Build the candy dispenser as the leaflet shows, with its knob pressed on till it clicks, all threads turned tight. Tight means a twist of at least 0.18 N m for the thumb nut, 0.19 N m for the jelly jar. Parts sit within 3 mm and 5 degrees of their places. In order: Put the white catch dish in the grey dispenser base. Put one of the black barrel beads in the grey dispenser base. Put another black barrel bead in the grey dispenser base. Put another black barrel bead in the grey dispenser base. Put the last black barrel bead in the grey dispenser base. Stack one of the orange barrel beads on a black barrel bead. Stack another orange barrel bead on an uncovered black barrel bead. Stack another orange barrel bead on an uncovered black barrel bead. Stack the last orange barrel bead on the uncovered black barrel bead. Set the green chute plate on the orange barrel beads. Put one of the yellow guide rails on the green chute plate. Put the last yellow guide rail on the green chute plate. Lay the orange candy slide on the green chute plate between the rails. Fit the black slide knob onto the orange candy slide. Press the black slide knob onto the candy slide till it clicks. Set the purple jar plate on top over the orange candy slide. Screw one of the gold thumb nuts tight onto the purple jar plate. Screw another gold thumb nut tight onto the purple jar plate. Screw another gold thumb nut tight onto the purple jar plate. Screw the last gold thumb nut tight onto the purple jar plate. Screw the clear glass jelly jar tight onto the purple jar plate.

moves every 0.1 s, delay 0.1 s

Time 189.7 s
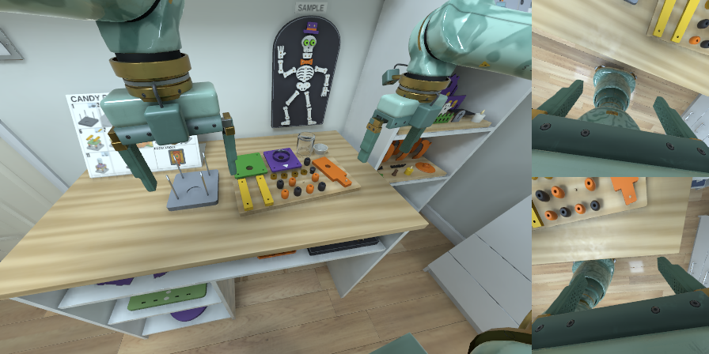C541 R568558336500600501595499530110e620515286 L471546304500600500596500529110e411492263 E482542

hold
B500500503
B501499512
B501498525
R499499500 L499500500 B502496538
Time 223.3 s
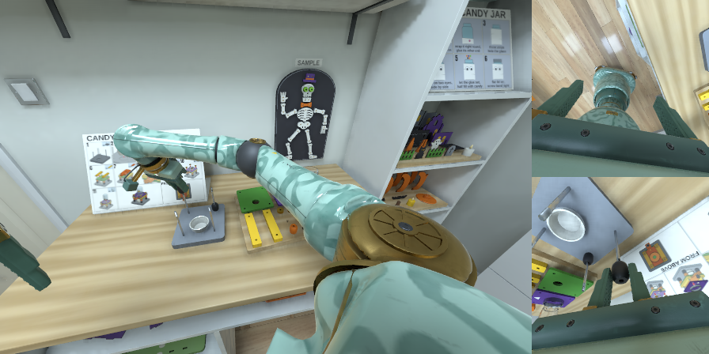C532 R430588376513591540405500533026e494546347 L429550265500600500552500585110e412495195 E440532

R501528500
R501530500
R500529500
R501529500
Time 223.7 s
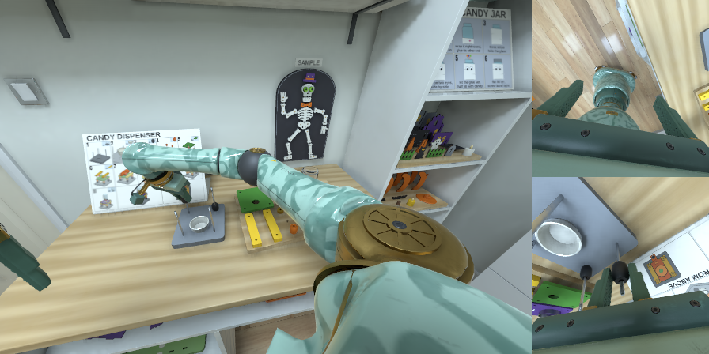C532 R430600376514591540405500533026e495553347 L429550265500600500552500585110e412495195 E440532

R501528499
R501523499
R500515500
R500508500
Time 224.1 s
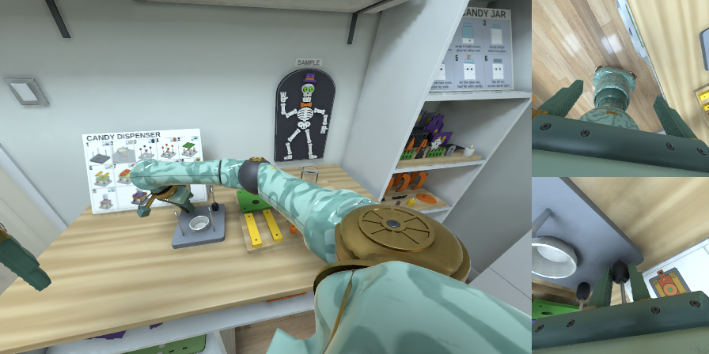C532 R430610376514591540405500533026e495558346 L429550265500600500552500585110e412495195 E440532

hold
hold
hold
R501500499500500500510
R501500499500500500507
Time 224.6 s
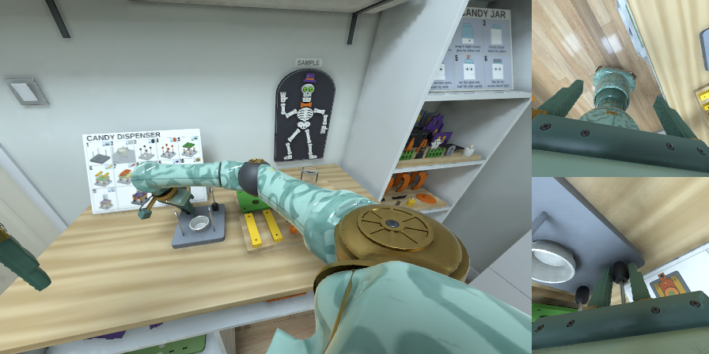C532 R430611376513591540405500533036e495558346 L429550265500600500552500585110e412495195 E440532

hold
hold
R500490500
R500475500
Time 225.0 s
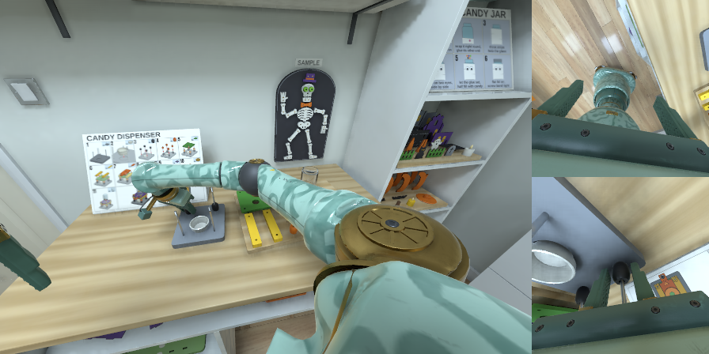C532 R431610376514591540405500533033e495558346 L429550265500600500552500585110e412495195 E440532

R500459500
R500448500
R504443499500502500500
R511445498500504500500
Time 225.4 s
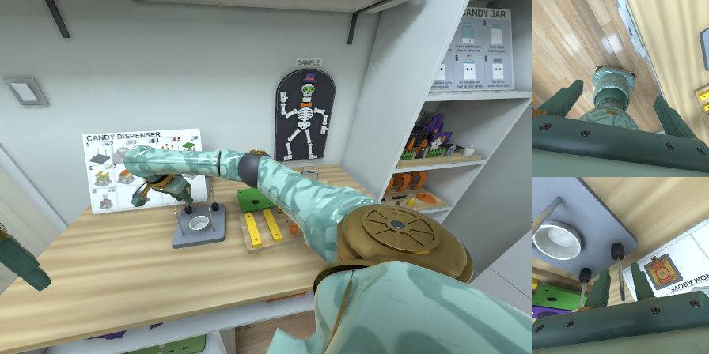C532 R430593376513591540406499533033e495548348 L429550265500600500552500585110e412495195 E440532

R525459496500508500500
R543482493500513499500
R556501491499517499500
R560511490499519499500
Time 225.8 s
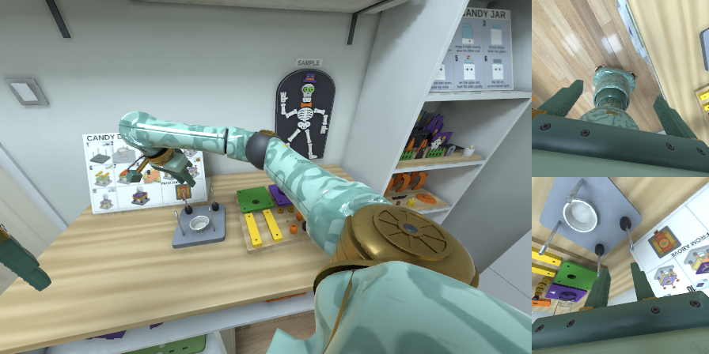C532 R443580373518591538411499545033e507539353 L429550265500600500552500585110e412495195 E440532

R560513489499520499500
R559514488499520498500
R560514488499520498500
R560514488499519499500
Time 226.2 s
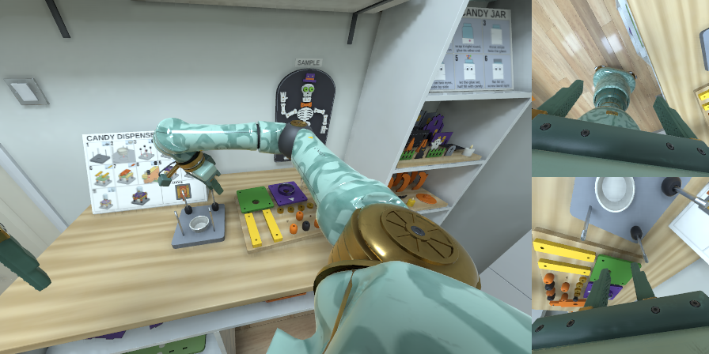C532 R466585369527591532426499567033e526537357 L429550265500600500552500585110e412495195 E440532

R559514488499519499500
R559514488499519499500
R558514488499520499500
R559514488499520499500
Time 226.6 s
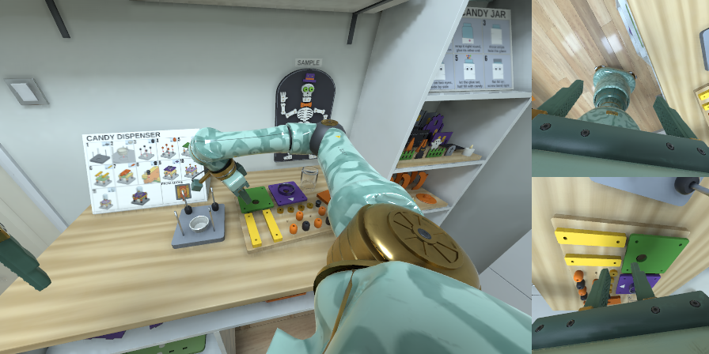C532 R490591364534591523446499584033e546538356 L429550265500600500552500585110e411495195 E440532

R559513488500519499500
R558513488500519499500
R557514488500519499500
R558515488499519499500
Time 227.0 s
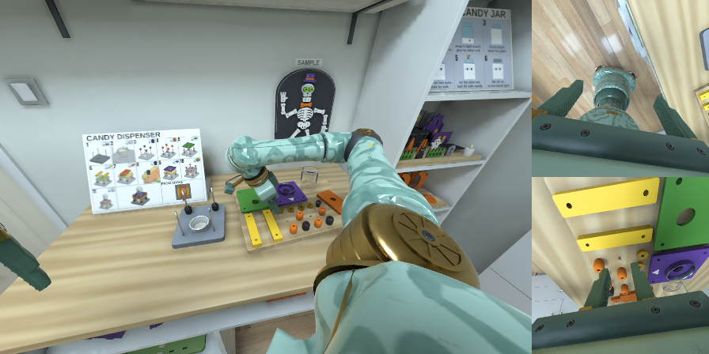C532 R514596359539591513470499595033e567544349 L429550265500600500552500585110e411495195 E440532

R552513489499517499500
R543510490500515500500e537504475 Le500500499
R528506494500510499500e523498483
R514503497
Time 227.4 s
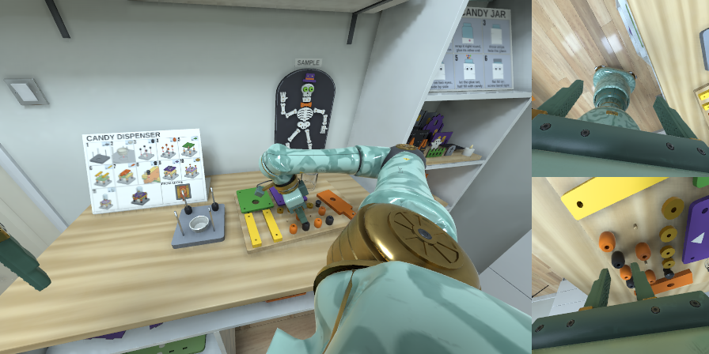C532 R533601354541591504492499600033e582547339 L429550265500600500552500585110e411495195 E440532

hold
R500500500500500500500
hold
hold
R499511500501500500500
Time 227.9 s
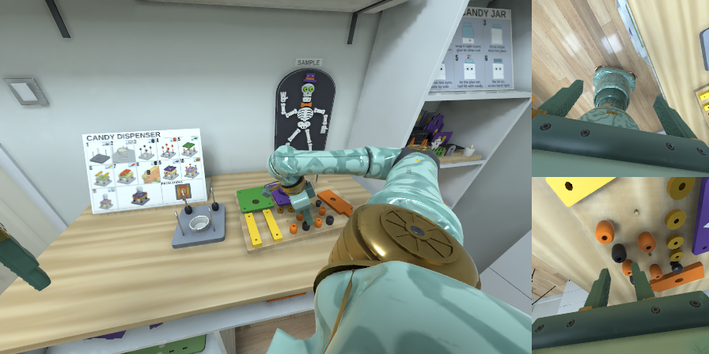C532 R535601354541591503494500600033e583547339 L429550265500600500552500585110e412495195 E440532

R499522501
R499525501501499500500
R500520501
R500510500
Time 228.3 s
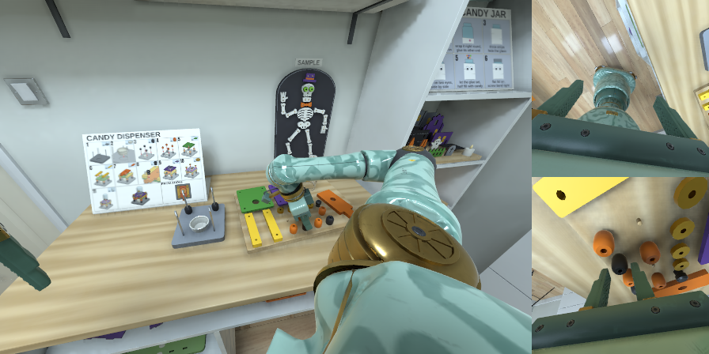C532 R535610355542591504494499600033e581548340 L429550265500600500552500585110e412495195 E440532

R500503500
hold
hold
hold
R500499499500500500484
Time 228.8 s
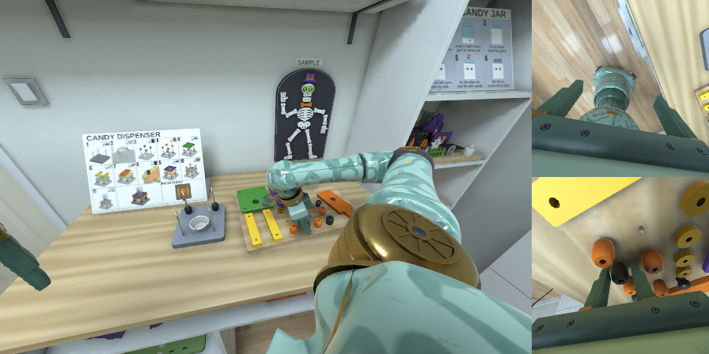C532 R534611355542591504494499600033e581548340 L429550265500600500552500585110e412495195 E440532

hold
hold
hold
R500492500
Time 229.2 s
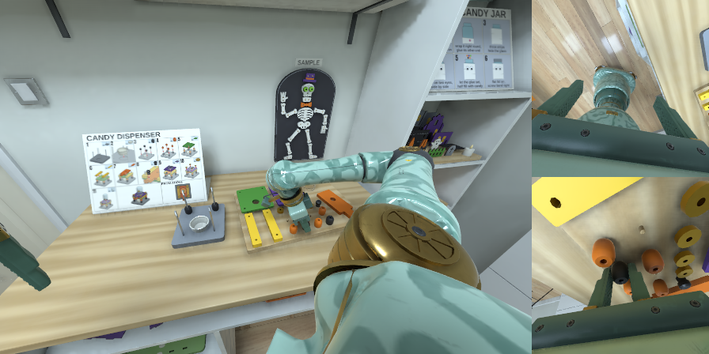C532 R534611355542591504493499600025e581548340 L429550265500600500552500585110e412495195 E440532

R500477500
R493466500500498503500
R482463500499494508500
R472469500498490511500
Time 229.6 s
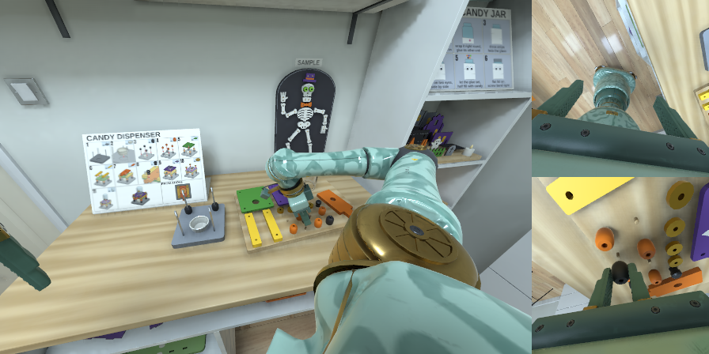C532 R530598355534594505488499599025e582546339 L429550265500600500552500585110e412495195 E440532

R467480500498489513500
R464489500497488514500
R463492500496488515500
R462491499496487515500
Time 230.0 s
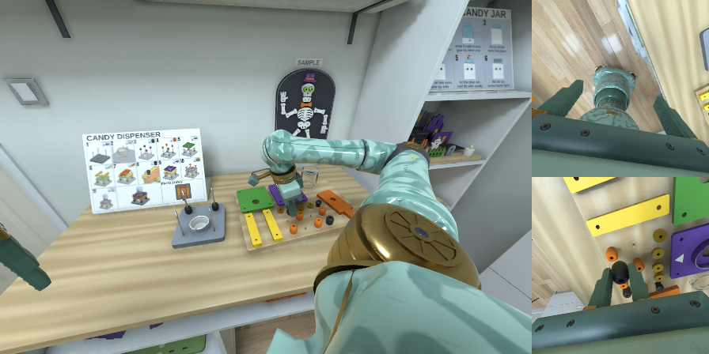C532 R517594355517598505474499596025e578546342 L429550265500600500552500585110e412495195 E440532

R461490499495486514500
R458489499496485512500
R453488499497483508500
R449486499498482504500
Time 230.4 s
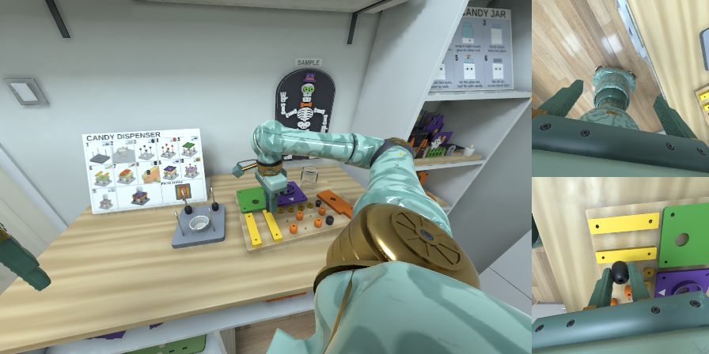C532 R499589355501600502453499589025e569544348 L429550265500600500552500585110e411495195 E440532

R448486499499481502500
R448486499500480501500e451482517
R449486499500481500500e450481513
R451486500502482499500
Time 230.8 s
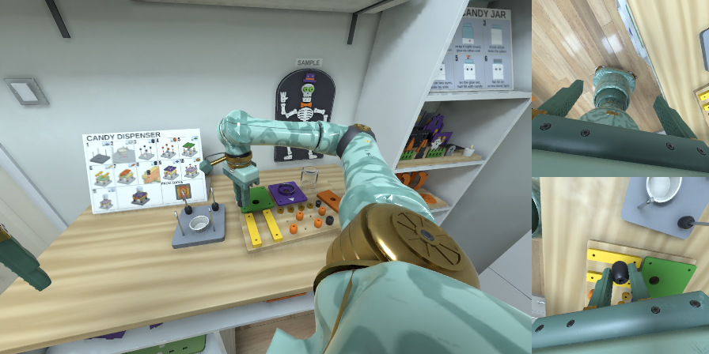C532 R477584355500600500431500572025e549537355 L429550265500600500552500585110e411495195 E440532

R455488501505483496500
R459489502509484494500
R465490502511486493500
R469490503513487493500
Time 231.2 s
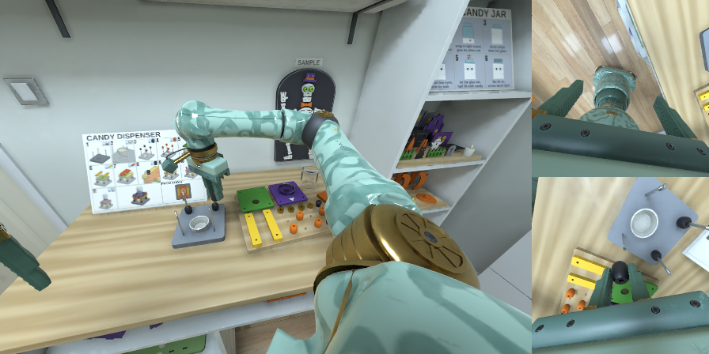C532 R460579356507599511416500555025e528531356 L429550265500600500552500585110e412495195 E440532

R470490503513488493500
R469491503514488493500
R469494503514488494500
R474502503512490496500
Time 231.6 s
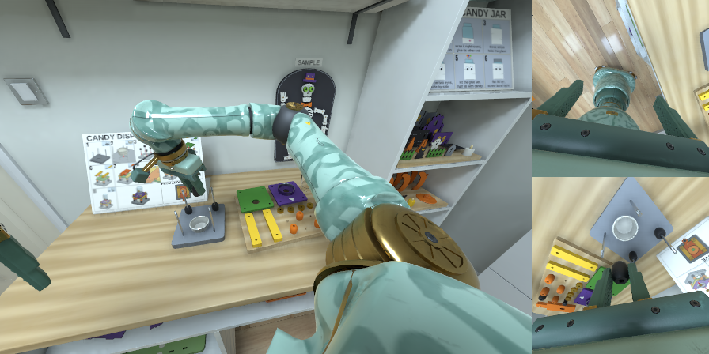C532 R447575358514594531408500540025e511526352 L429550265500600500552500585110e412495195 E440532

R484515502508493498500
R493519501504496499500
R498511500
R500502500
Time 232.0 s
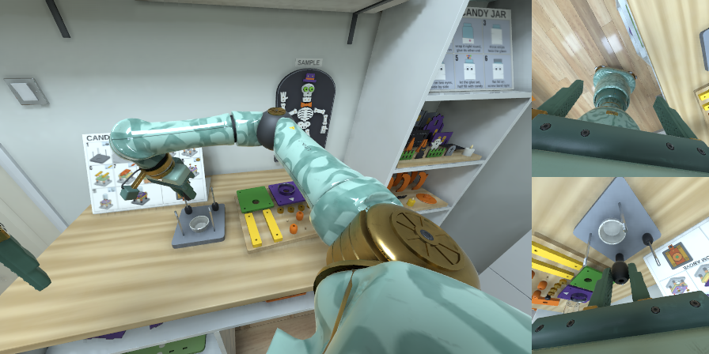C532 R443581358514591539406500533025e505530351 L429550265500600500552500585110e412495195 E440532

hold
hold
R492501490
R483502481501500501500
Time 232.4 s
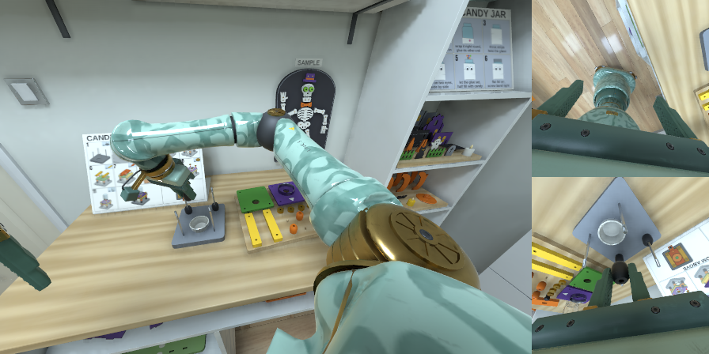C532 R441581357514591539406500533025e504530350 L429550265500600500552500585110e411495194 E440532

R480503477
R484504481
R491507489
R497510496
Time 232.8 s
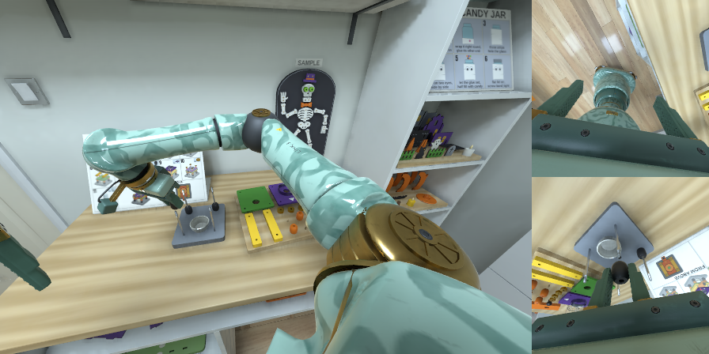C532 R435584350513591540406499534025e497530347 L429550265500600500552500585110e412495195 E440532

R500511499
R501512500
R501519500
R501527500
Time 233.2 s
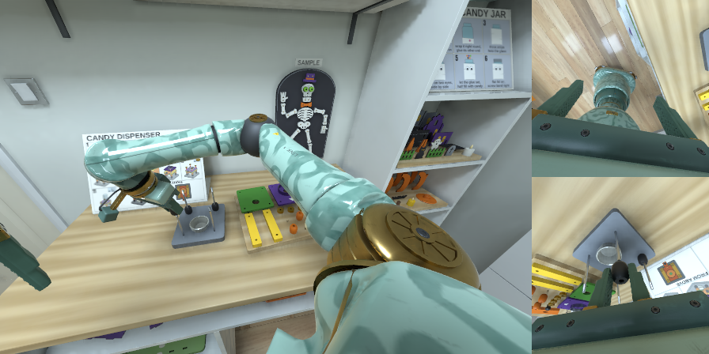C532 R435589350513591540406499533025e496533348 L429550265500600500552500585110e412495195 E440532

R500531500
R500532500
R501532499
R501532499
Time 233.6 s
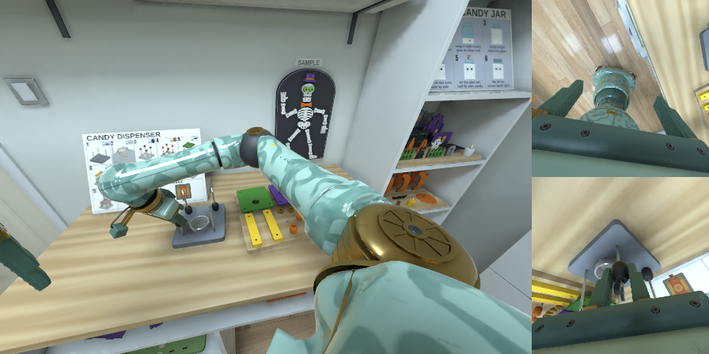C532 R435603350513591540406499533025e495541348 L429550265500600500552500585110e412495195 E440532

R501526500
R501518500
R501509499
hold
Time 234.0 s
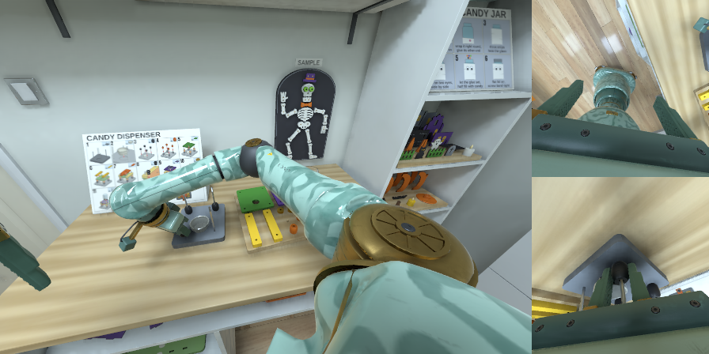C532 R435611350513591540406499533025e495546348 L429550265500600500552500585110e412495195 E440532

hold
hold
R500501500499500500510
R500501500499500500508
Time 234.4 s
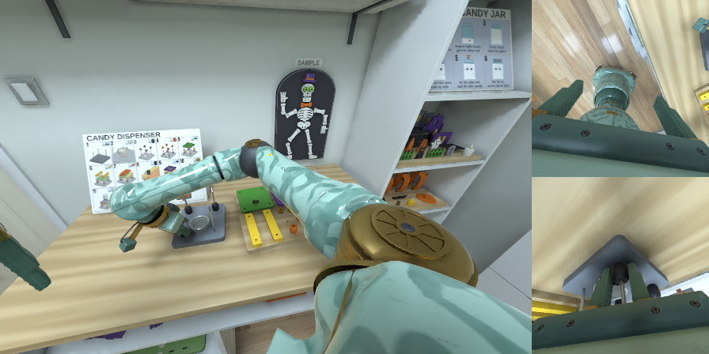C532 R435611350513591540406499533035e495546348 L429550265500600500552500585110e412495195 E440532

hold
hold
R501490499
R501475500
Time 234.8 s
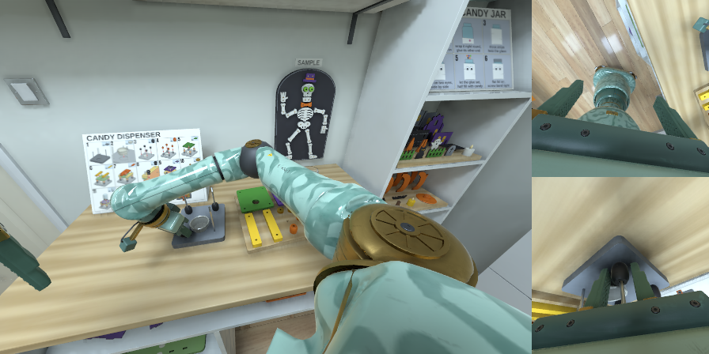C532 R435609350513591539406499533033e495546348 L429550265500600500552500585110e412495195 E440532

R500459500
R500449500
R503444500500501500500
R508444500498502500500
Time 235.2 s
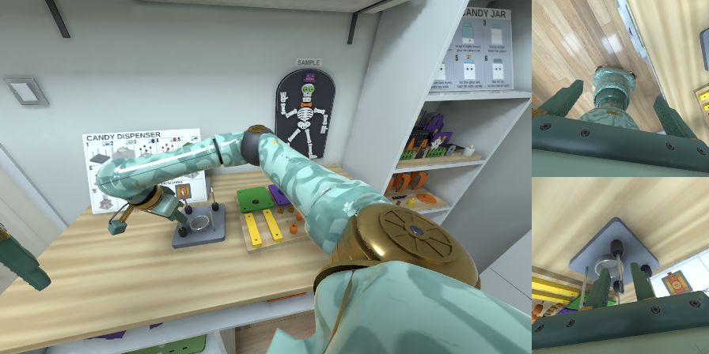C532 R435591350513591539406499534033e497534348 L429550265500600500552500585110e412495195 E440532

R518457501495505502500
R531477501490509504500
R541495502487512505500
R544505502486513506500
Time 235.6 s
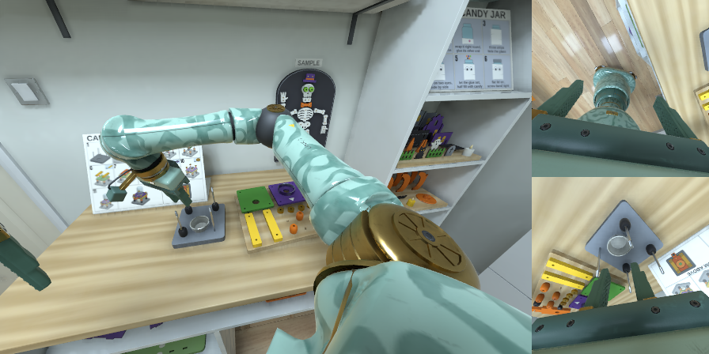C532 R448580351511596524411498546033e510528352 L429550265500600500552500585110e411495195 E440532

R544508502486513507500
R544508502486513507500
R546508503487513507500
R550509504490514506500
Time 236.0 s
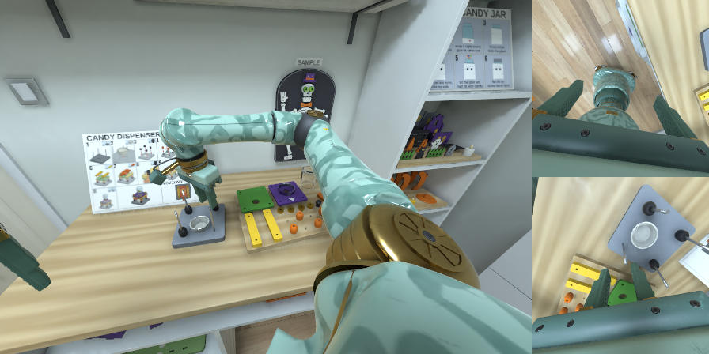C532 R464583351503600507419499559033e533533357 L429550265500600500552500585110e412495195 E440532

R554510505493516505500
R555510506496516502500
R556510507499516500500
R557510507500516499500
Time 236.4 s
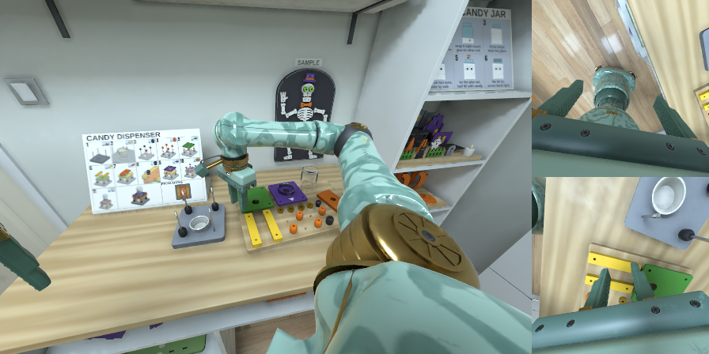C532 R486587353499600501435499576033e558540353 L429550265500600500552500585110e412495195 E440532

R558510507500516499500
R557509507500516499500
R557510507500516497500
R558510508502516495500e540514470
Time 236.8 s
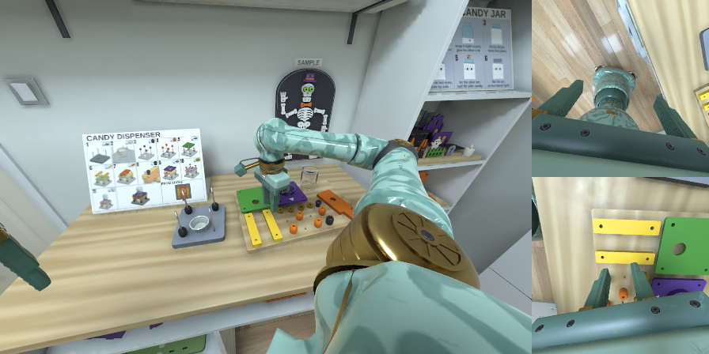C532 R510591356500600501453499588033e579547341 L429550265500600500552500585110e411495195 E440532

R557509508503515491500e531511472
R553508508504514488500
R550508507505513485500
R550508507505513484500
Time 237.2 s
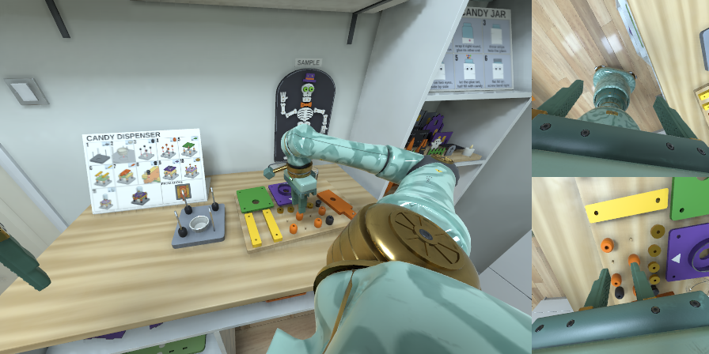C532 R534595359518598505474500597033e591549331 L429550265500600500552500585110e412495195 E440532

R550507506504513484500e512491486
R550506506503513484500e511492487
R543509505502511486500e508495490
R531515504501508489500e504498495
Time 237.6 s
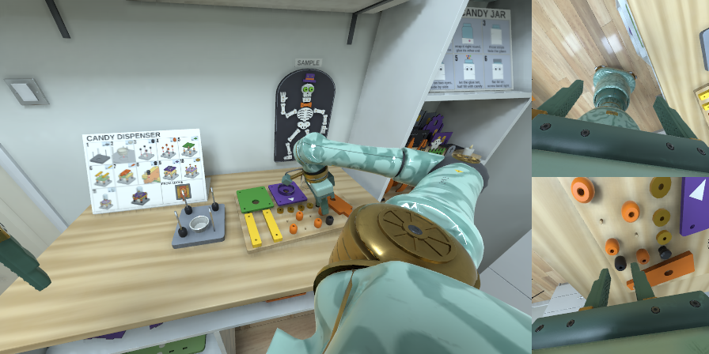C532 R551598361535593504490500599033e595546325 L429550265500600500552500585110e411495195 E440532

R518515502501505493500e503501497
R508508501
R502501500
hold
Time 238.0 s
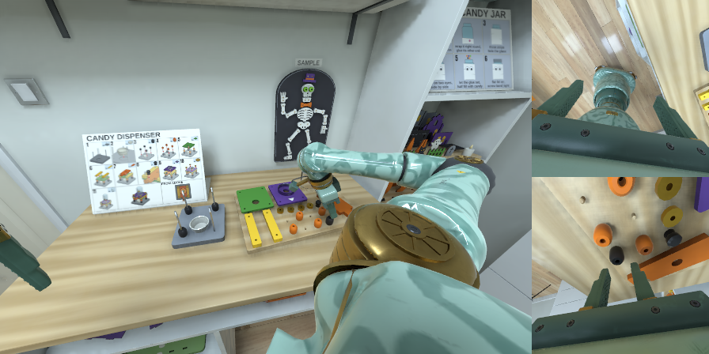C532 R556602361541591502494500600033e596547324 L429550265500600500552500585110e411495195 E440532

hold
hold
R501511498
R501522497501499499500
R501524498e500512499
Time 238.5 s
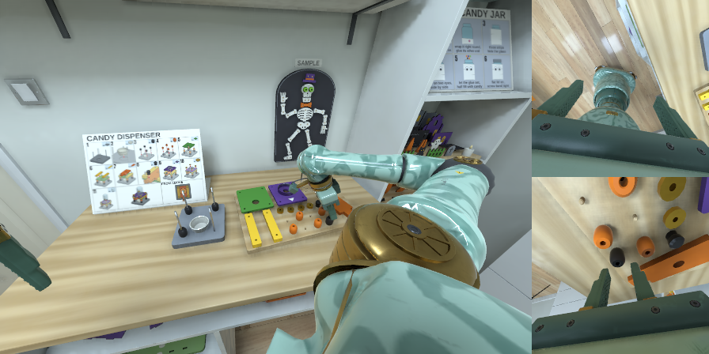C532 R556606361542591503494500600033e596548324 L429550265500600500552500585110e411495195 E440532

R500518499e500511499
R500510500
hold
hold
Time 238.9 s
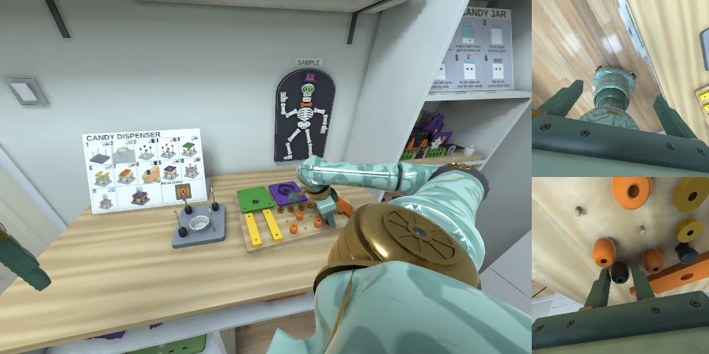C532 R556611361542591504493499600033e596551324 L429550265500600500552500585110e412495195 E440532

R500500499500500500484
hold
hold
hold
